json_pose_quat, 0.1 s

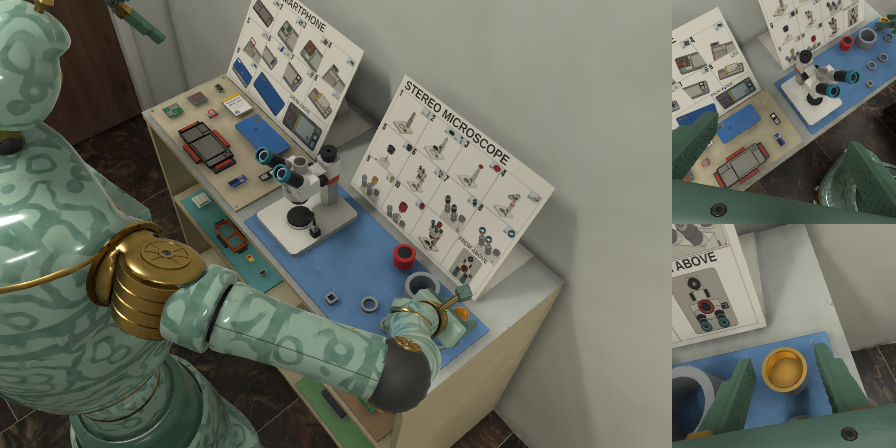R 502 -487 57, 71 -19 -67, -25 -97 0, 52. L 453 175 496, 40 -46 -80, -85 -50 -14, 110. Base. Camera -123 -657 1139, 48 37 -80, 61 -79 0
{"right": {"position": [0.502, -0.487, 0.057], "rotation": [0.053, 0.908, -0.116, 0.400], "gripper": 0.052}, "left": {"position": [0.453, 0.175, 0.496], "rotation": [0.098, 0.812, -0.488, 0.305], "gripper": 0.110}, "base": [0.000, 0.000, 0.000]}

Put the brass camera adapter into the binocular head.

{"right": {"position": [0.502, -0.486, 0.057], "gripper": 0.012}}
